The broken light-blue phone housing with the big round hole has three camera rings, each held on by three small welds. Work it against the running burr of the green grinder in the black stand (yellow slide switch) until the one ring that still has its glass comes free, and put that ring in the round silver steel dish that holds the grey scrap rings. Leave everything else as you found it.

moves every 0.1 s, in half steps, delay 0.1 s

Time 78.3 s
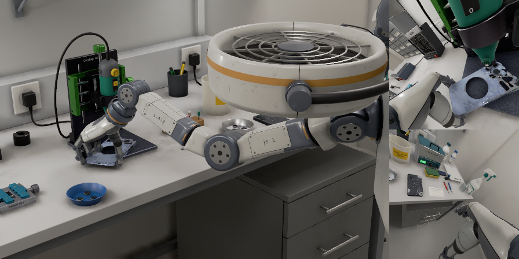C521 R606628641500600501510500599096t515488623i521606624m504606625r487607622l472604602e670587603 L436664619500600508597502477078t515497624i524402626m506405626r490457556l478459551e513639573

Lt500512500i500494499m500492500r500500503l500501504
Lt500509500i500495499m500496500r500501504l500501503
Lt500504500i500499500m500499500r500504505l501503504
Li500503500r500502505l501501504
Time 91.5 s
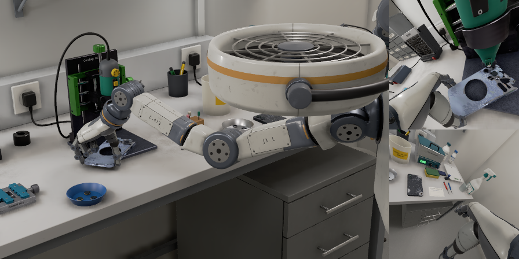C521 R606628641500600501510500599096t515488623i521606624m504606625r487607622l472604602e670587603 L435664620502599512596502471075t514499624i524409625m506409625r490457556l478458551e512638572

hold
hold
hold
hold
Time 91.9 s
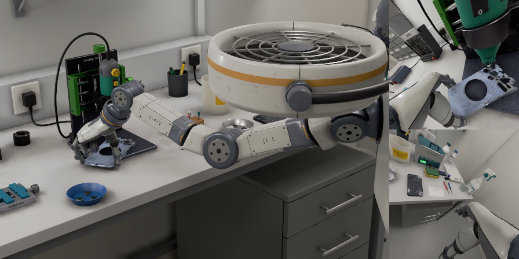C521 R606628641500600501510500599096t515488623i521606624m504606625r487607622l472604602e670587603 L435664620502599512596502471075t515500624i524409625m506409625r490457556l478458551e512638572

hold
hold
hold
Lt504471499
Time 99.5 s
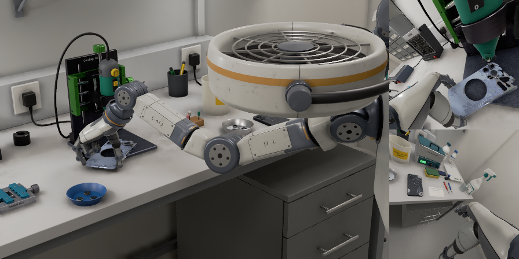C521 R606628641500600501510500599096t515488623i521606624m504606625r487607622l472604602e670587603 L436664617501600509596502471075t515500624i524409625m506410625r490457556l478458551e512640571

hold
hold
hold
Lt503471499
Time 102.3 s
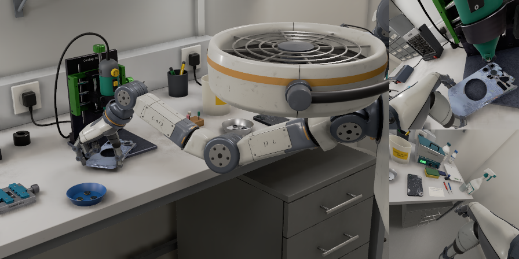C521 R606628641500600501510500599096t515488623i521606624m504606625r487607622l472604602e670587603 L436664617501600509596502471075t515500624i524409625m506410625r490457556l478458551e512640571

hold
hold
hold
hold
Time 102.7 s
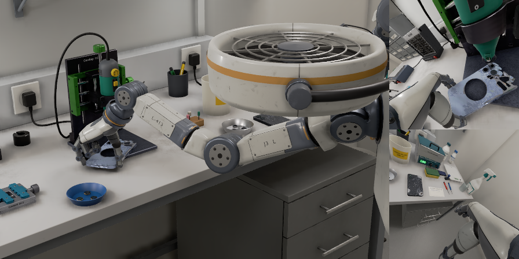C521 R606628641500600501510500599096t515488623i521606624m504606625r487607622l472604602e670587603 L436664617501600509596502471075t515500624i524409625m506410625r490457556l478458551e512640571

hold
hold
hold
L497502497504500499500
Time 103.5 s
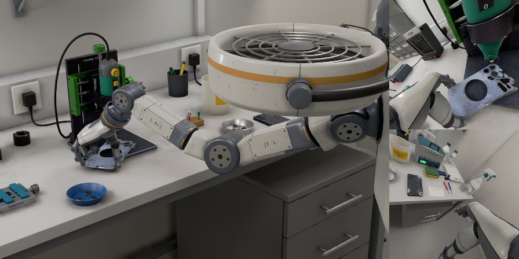C521 R606628641500600501510500599096t515488623i521606624m504606625r487607622l472604602e670587603 L435664617502599512596502471075t515500624i524410625m506410625r490457556l478458551e512640571

L493502499
L494502500
L494502500t503470499i499515500
L496502501
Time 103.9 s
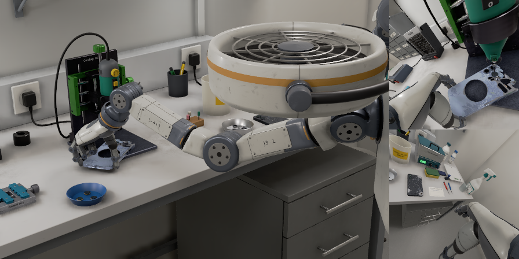C521 R606628641500600501510500599096t515488623i521606624m504606625r487607622l472604602e670587603 L434664617502599512596502471075t513500624i524410625m506410625r490457556l478458551e512639571

hold
hold
Lt505470499
hold
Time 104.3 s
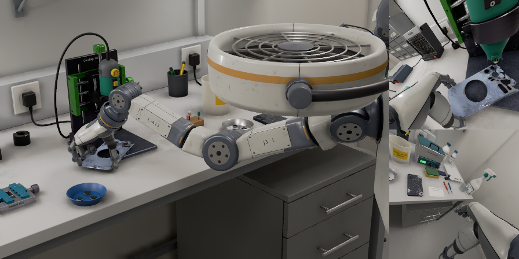C521 R606628641500600501510500599096t515488623i521606624m504606625r487607622l472604602e670587603 L434664617502599512596502471075t513500624i525410625m506410625r490457556l478458551e511638571

hold
Lt506470499
hold
hold
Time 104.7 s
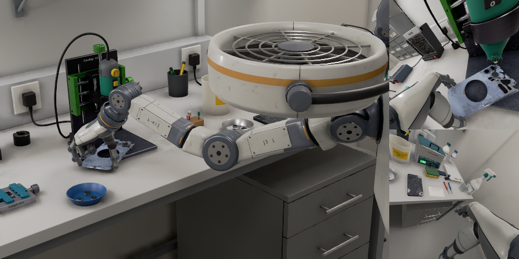C521 R606628641500600501510499599096t515488623i521606624m504606625r487607622l472604602e670587603 L434664617502599512596502471075t513500624i525410625m506410625r490457556l478458551e511638571

hold
Lt507470499i498515500m499512498
hold
hold
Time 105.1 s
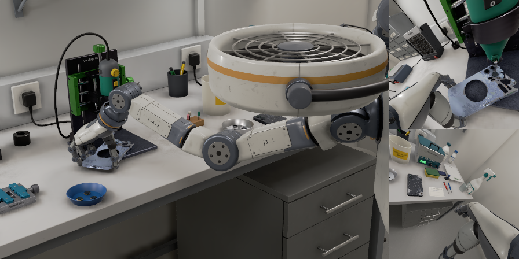C521 R606628641500600501510499599096t515488623i521606624m504606625r487607622l472604602e670587603 L434664617502599512596502470075t514500624i524410625m506410625r490457556l478458551e511638571

hold
hold
hold
hold
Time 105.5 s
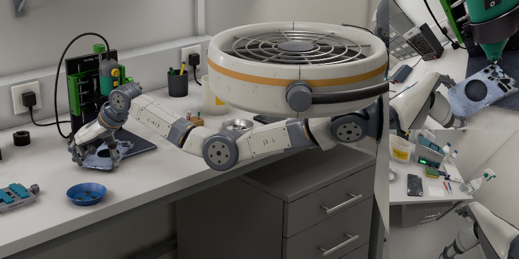C521 R606628641500600501510499599096t515488623i521606624m504606625r487607622l472604602e670587603 L434664617502599512595502470075t515500624i524410625m506410625r490457556l478458551e511638571

hold
hold
hold
hold
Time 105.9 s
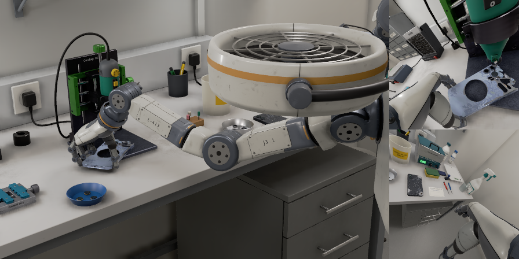C521 R606628641500600501510500599096t515488623i521606624m504606625r487607622l472604602e670587603 L434664617502599512595502470075t515500624i524410625m506410625r490457556l478458551e511638571

hold
hold
hold
hold
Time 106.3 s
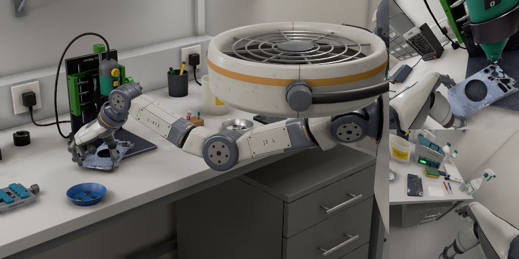C521 R606628641500600501510500599096t515488623i521606624m504606625r487607622l472604602e670587603 L434664617502599512595502470075t516500624i524410625m506410625r490457556l478458551e511638571

hold
hold
Lt500469499m500511499
hold
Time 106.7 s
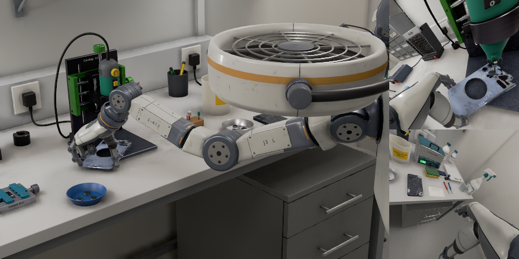C521 R606628641500600501510500599096t515488623i521606624m504606625r487607622l472604602e670587603 L434664617502599512596502471075t519500624i524410625m506411625r490457556l478458551e511638571

hold
Lt499470499
hold
hold
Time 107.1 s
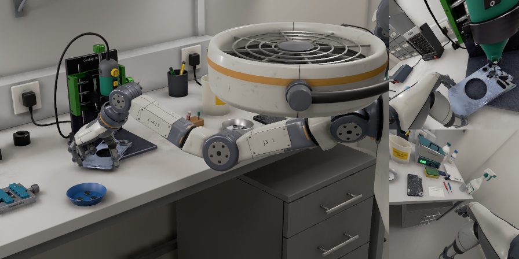C521 R606628641500600501510500599096t515488623i521606624m504606625r487607622l472604602e670587603 L434664617502599512596502471075t518500625i524410625m506410625r490457556l478458551e511638571

hold
hold
hold
Lt499470499
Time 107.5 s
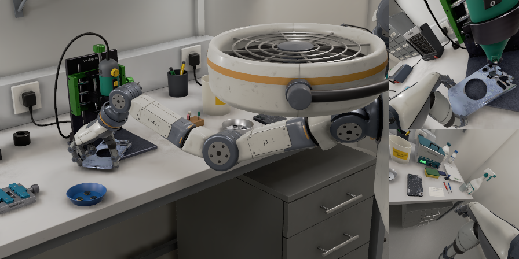C521 R606628641500600501510500599096t515488623i521606624m504606625r487607622l472604602e670587603 L434664617502599512596502471075t517500624i524410625m506410625r490457556l478458551e511638571

hold
hold
hold
hold
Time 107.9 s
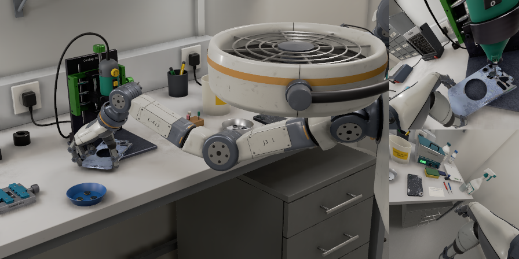C521 R606628641500600501510500599096t515488623i521606624m504606625r487607622l472604602e670587603 L434664617502599512596502471075t516500625i524410625m506410625r490457556l478458551e511638571

hold
hold
Lt499471499m501512499
hold
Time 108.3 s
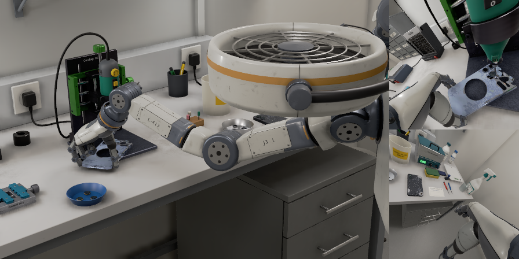C521 R606628641500600501510500599096t515488623i521606624m504606625r487607622l472604602e670587603 L434664617502599512596502471075t516500625i524410625m506410625r490457556l478458551e511638571

hold
hold
hold
hold
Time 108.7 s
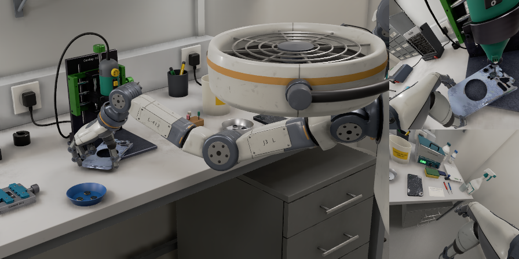C521 R606628641500600501510500599096t515488623i521606624m504606625r487607622l472604602e670587603 L434664617502599512596502471075t515500624i524410625m506410625r490457556l478458551e511638571

hold
hold
hold
hold
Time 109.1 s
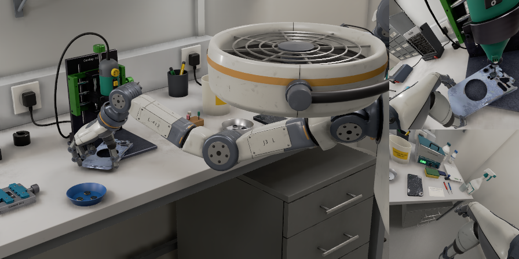C521 R606628641500600501510500599096t515488623i521606624m504606625r487607622l472604602e670587603 L434664617502599512596502471075t515500624i524410625m506410625r490457556l478458551e511638571

hold
hold
hold
hold
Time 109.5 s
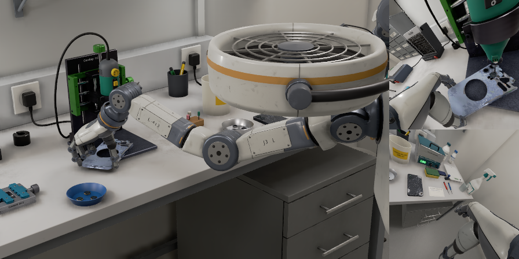C521 R606628641500600501510500599096t515488623i521606624m504606625r487607622l472604602e670587603 L434664617502599512596502471075t515500624i524410625m506410625r490457556l478458551e511638571

Lt502471499i499515500
hold
hold
hold
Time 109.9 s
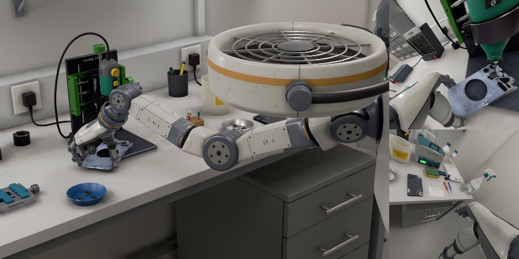C521 R606628641500600501510500599096t515488623i521606624m504606625r487607622l472604602e670587603 L434664617502599512596502471075t515500624i524410625m507410625r490457556l478458551e511638571

hold
hold
hold
hold
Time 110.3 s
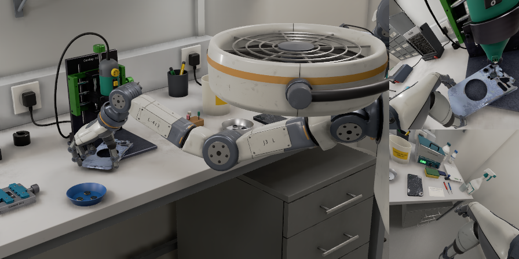C521 R606628641500600501510500599096t515488623i521606624m504606625r487607622l472604602e670587603 L434664617502599512596502471075t515500625i524410625m507410625r490457556l478458551e511638571

hold
hold
hold
hold
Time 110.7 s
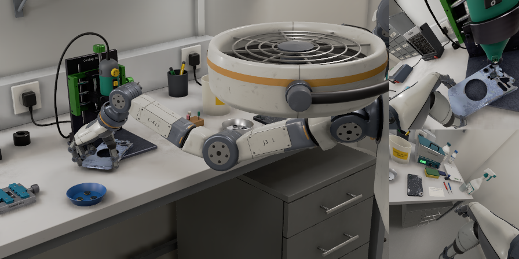C521 R606628641500600501510500599096t515488623i521606624m504606625r487607622l472604602e670587603 L434664617502599512596502471075t515500624i524410625m507410625r490457556l478458551e511638571

hold
hold
hold
hold
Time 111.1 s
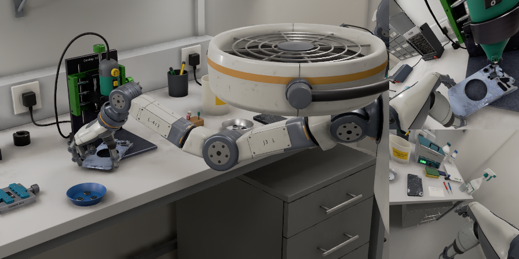C521 R606628641500600501510500599096t515488623i521606624m504606625r487607622l472604602e670587603 L434664617502599512596502471075t515500625i524410625m507410625r490457556l478458551e511638571

hold
hold
Lt503470499m499513499
hold
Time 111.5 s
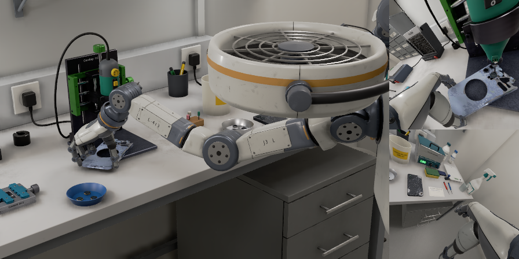C521 R606628641500600501510500599096t515488623i521606624m504606625r487607622l472604602e670587603 L434664617502599512596502471075t515500625i524410625m507410625r490457556l478458551e511638571

hold
hold
hold
hold
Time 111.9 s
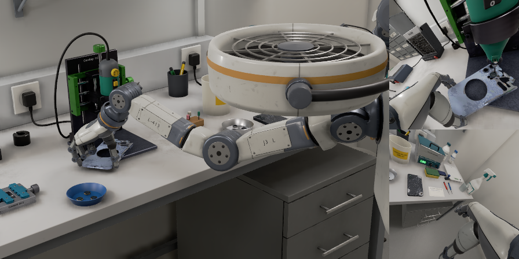C521 R606628641500600501510500599096t515488623i521606624m504606625r487607622l472604602e670587603 L434664617502599512596502471075t516500625i524410625m506410625r490457556l478458551e511638571

hold
hold
hold
hold
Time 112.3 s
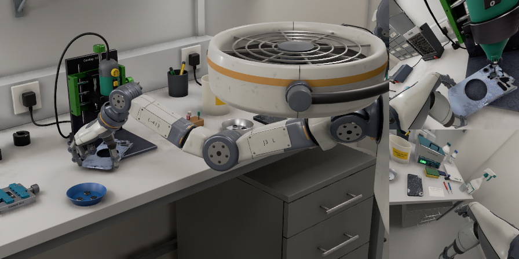C521 R606628641500600501510500599096t515488623i521606624m504606625r487607622l472604602e670587603 L434664617502599512596502471075t516500625i524410625m506410625r490457556l478458551e511638571

hold
hold
hold
hold
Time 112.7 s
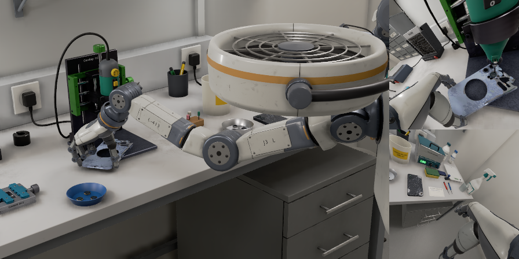C521 R606628641500600501510500599096t515488623i521606624m504606625r487607622l472604602e670587603 L434664617502599512596502471075t516500625i524410625m506410625r490457556l478458551e511638571

hold
hold
hold
hold
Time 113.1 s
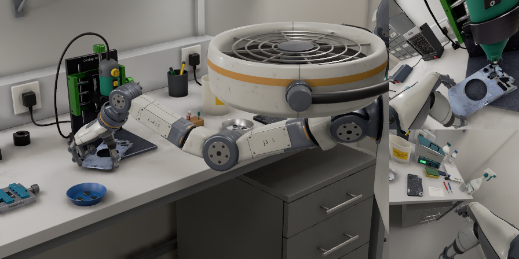C521 R606628641500600501510500599096t515488623i521606624m504606625r487607622l472604602e670587603 L434664617502599512596502471075t516500625i524410625m506410625r490457556l478458551e511638571

hold
hold
L500498500494500500500
L501496501492500503500
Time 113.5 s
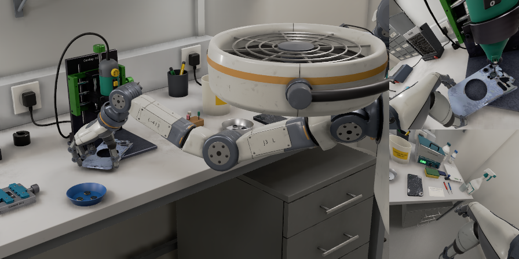C521 R606628641500600501510500599096t515488623i521606624m504606625r487607622l472604602e670587603 L434664617502599512596502471075t516500625i524410625m506410625r490457556l478458551e511638571

Lt501470499
L500500500497500500500
L503500500
L507498501
